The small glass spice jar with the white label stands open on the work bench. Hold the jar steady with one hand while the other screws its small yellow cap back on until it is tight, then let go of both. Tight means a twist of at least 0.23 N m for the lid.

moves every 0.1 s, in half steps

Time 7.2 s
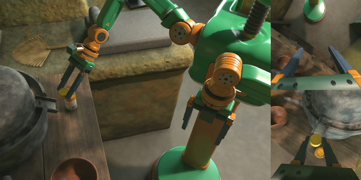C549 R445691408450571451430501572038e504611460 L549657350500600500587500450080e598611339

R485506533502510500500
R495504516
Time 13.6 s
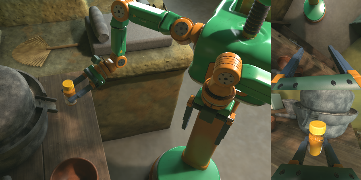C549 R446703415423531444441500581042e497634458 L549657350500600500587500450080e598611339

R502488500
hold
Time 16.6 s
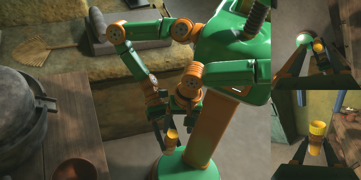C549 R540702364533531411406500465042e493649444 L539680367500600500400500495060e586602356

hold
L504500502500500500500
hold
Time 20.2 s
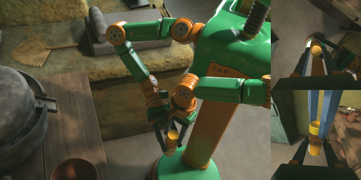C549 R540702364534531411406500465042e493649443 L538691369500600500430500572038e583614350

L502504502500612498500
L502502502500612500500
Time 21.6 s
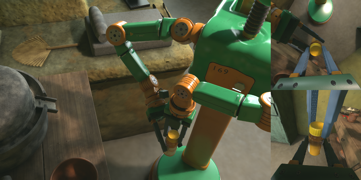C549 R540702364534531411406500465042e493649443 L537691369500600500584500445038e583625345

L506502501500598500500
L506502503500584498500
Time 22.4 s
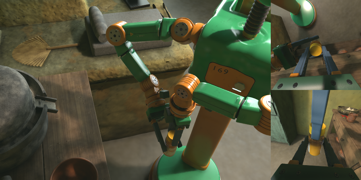C549 R540702364532531411406499466042e493650443 L537691369499600500516500401038e583627345

hold
hold
L502500502500500500500
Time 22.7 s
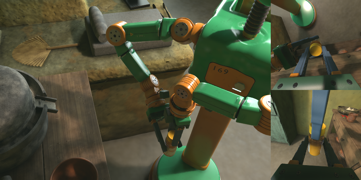C549 R540702364533531411406499466042e493650443 L537691369499600500515500401038e583627345

hold
hold
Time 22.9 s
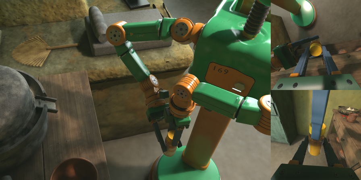C549 R540702364533531411406499465042e493649443 L537691369500600500516500401038e583627345

L504500502
L504500502500500500500
hold
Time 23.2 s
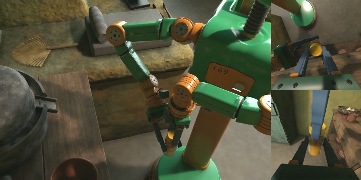C549 R540702364533531411406499465042e493649443 L537691369500600500516500401038e583627345

hold
hold
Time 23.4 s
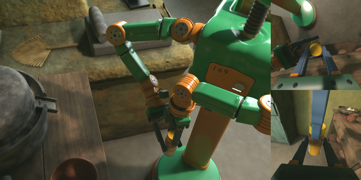C549 R540702364533531411406499465042e493649443 L537691369500600500516500401038e583627345

L502500502500500500518
hold
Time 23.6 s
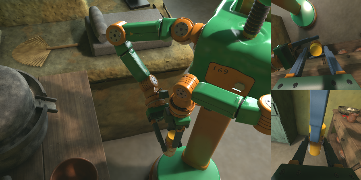C549 R540702364534531411406500465042e493649443 L537691369500600500517500401056e583627345

hold
hold
L504498500
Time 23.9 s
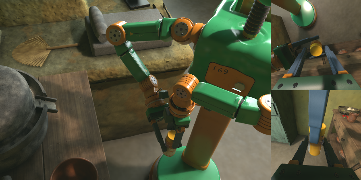C549 R540702364533531411406500465042e493649443 L537691369500600500516500401056e583627345

L506488499500504500500
R500500502 L510476501500506500500
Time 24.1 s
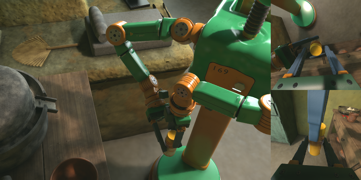C549 R540702364534531411406500465042e493649443 L538690369500600500515500401056e583626345

R493500507500504500500 L522462504
R479498512500510500500 L537454507
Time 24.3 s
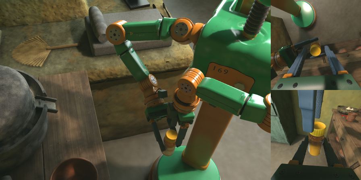C549 R538702364532531410406500467042e493649444 L540685369500600500514500401056e584624344

R450500526500522500500 L555460509
R421502541500534500500 L567470512
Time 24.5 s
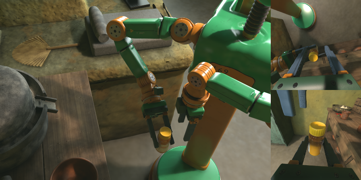C549 R531702368523531408403500476042e493647446 L546681370499600500514500401056e588621342

R404500548500540500500 L555480509
R394500553500544502500 L537488507502500498500
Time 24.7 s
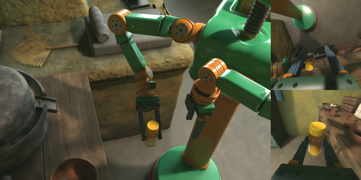C549 R521702373509531405400501491042e494643450 L551679371499600500514500401056e592619339

R386502556500546502500
R386502556498548500500 L508500501
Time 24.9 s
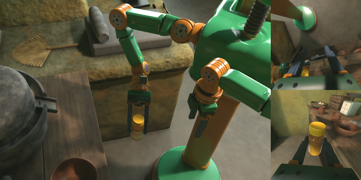C549 R508703379493531405400501507042e495640453 L552679371500600500514500401056e593619339

R389500558498548500500
R389500560500548502500
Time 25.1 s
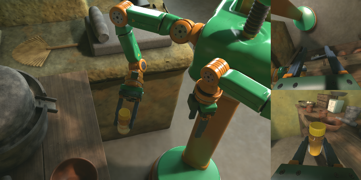C549 R496703385477531408403501524042e495638455 L553679371500600500514500401056e593619339

R387500562500548502500
R389500562500548500500
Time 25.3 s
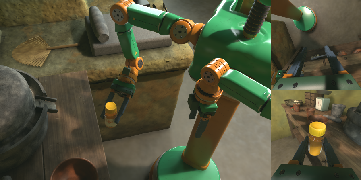C549 R484703392462531413408501540042e496636456 L553679371500600500514500401056e593619339

R389500564500548500500 L502500500
R389500566500548500500
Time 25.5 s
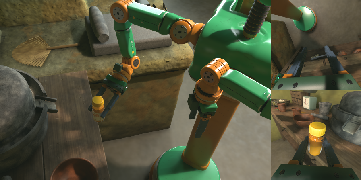C549 R472703398448531420416501555042e496635456 L553679371500600500514500401056e593619339

R389500566500548502500
R395500563500546502500
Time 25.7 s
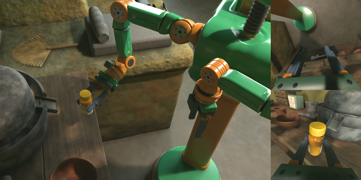C549 R460704405436531430427501568042e496635456 L553679371500600500514500401056e593619339

R408508556500538500500
R426518548500530500500
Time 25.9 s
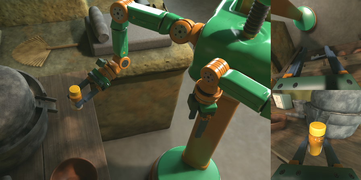C549 R450705411428531438435501576042e496635456 L553679371500600500514500401056e593619339

R453528532500520500500
R477530516
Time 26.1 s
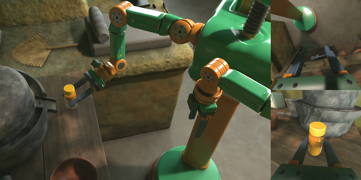C549 R446709413424531442440501580042e495638454 L552679371500600500514500401056e593619339

R493522507
R498512504
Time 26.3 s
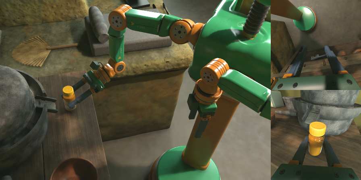C549 R445711414424531443440501580042e495641453 L552679371500600500514500401056e593619339

R502504502
hold
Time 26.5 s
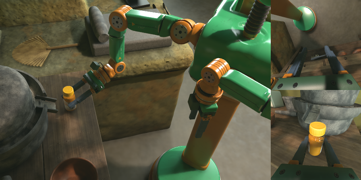C549 R445711414424531443440501580042e495641453 L553679371500600500514500401056e593619339

hold
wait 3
L500500502
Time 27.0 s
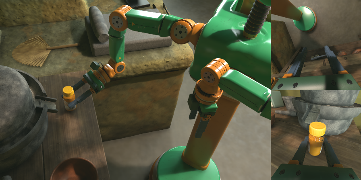C549 R445711414424531443440501580042e495641453 L553679371500600500514500401056e593619339

hold
hold
R502498500
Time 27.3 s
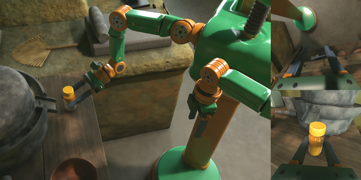C549 R445711414424531443440501580042e495641453 L552679371500600500514500401056e593619339

hold
hold
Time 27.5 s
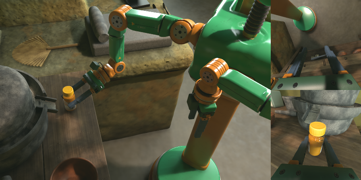C549 R445711414424531443440501580042e495641453 L552679371500600500514500401056e593619339

hold
hold
R502500502500500500520
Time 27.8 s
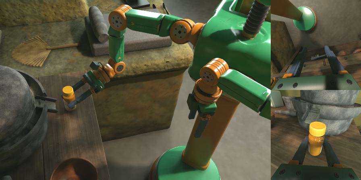C549 R445711414424531443440501580042e495641453 L552679371500600500514500401056e593619339

hold
hold
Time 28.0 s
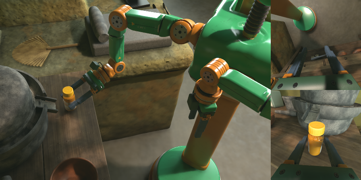C549 R445711414424531443440501580062e495641453 L552679371500600500514500401056e593619339

hold
R506498501
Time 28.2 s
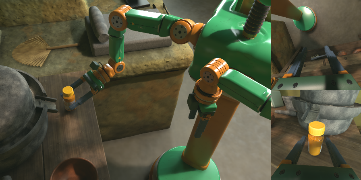C549 R445711414424532443440501580062e495641453 L552679371500600500514500401056e593619339

R515494509
R530490518
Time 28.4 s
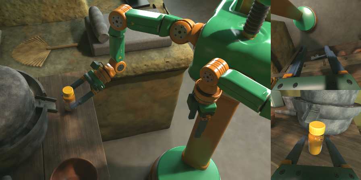C549 R446711415424532443440501580062e495641453 L552679371500600500514500401056e593619339

R545484528500500502500
R553480538
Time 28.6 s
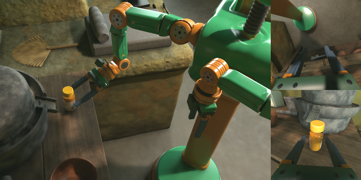C549 R450709418424531443441501580062e495639455 L552679371500600500514500401056e593619339

R558478539
R551480534
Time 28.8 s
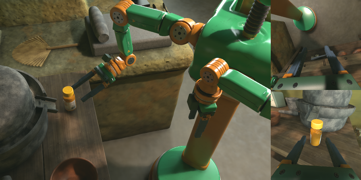C549 R456707422424531444441500581062e496637456 L552679371500600500514500401056e593619339

R536486523
R521492514
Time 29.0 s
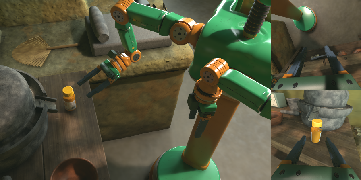C549 R460705425424531444441500581062e496636457 L552679371500600500514500401056e593619339

hold
hold
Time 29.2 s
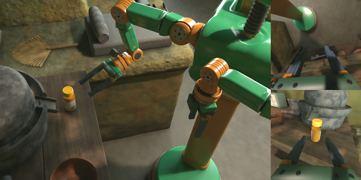C549 R461705426424531443441500580062e496636457 L552679371500600500514500401056e593619339

hold
hold
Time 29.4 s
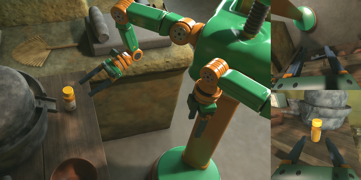C549 R461705426424531443441501580062e496636457 L552679371500600500514500401056e593619339

hold
hold
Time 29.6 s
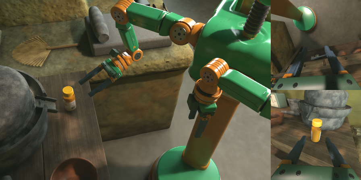C549 R461705426424531443441501580062e496636457 L552679371500600500514500401056e593619339

hold
hold
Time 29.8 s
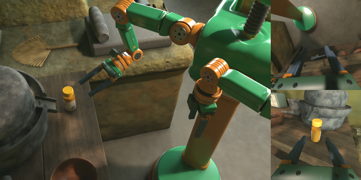C549 R461705426424531443441501580062e496636457 L552679371500600500514500401056e593619339

hold
